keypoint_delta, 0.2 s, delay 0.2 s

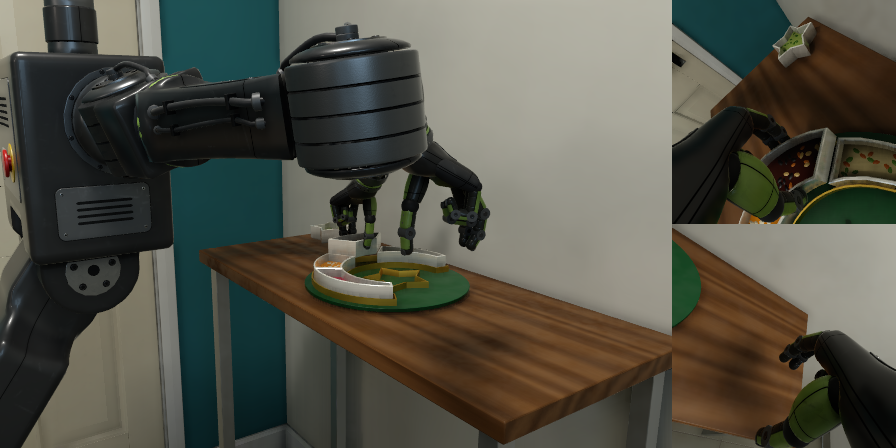R 135 188 775, -1 100 0, 92 1 39, 78, tips 15 0 125, 24 93 126, 7 93 126, -10 41 66, -21 39 60. L 45 291 1220, -1 100 0, 50 0 -87, 50, tips 16 -14 124, 24 -79 126, 6 -80 126, -10 -43 56, -22 -42 51. Base. Camera 360, 0 21 98, 100 0 0

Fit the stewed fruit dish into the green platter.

R500500500504500502496500498t500500500i500501500m500500500r500500500l500500501 L500509499492501514506501488t502473494i499513498m500516496r500500500l501501500 B500500500
